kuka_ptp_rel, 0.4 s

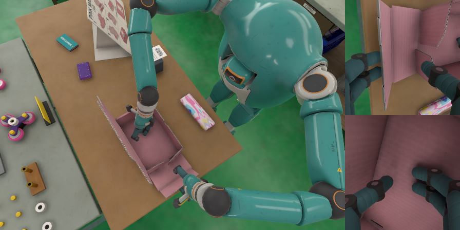R joints 117 39 -109 89 -95 46 54, 576 -23 825, 31 14 -94, -85 -41 -34, 24, tips 0 -21 146, 12 20 147, -12 20 146. L joints 78 73 -54 93 -75 71 -56, 542 226 899, 8 -45 -89, -1 -89 45, 50, tips 0 34 146, 12 -34 147, -12 -33 147. Torso joints 431. Base. Camera 653 271 1678, -26 -32 -91, -84 54 5

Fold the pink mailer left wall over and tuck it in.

R: PTP_REL {A1 -0.22, A2 -0.12, A3 -0.03, A4 -0.19, A5 0.03, A6 -0.09, A7 -0.10}
R: GRIP(39.3)
L: PTP_REL {A1 4.95, A2 -1.52, A3 -1.77, A4 7.18, A5 -4.92, A6 -2.85, A7 10.19}
L: GRIP(49.5)
SET_base({forward 0.0, left 0.3, turn_left 0.04})
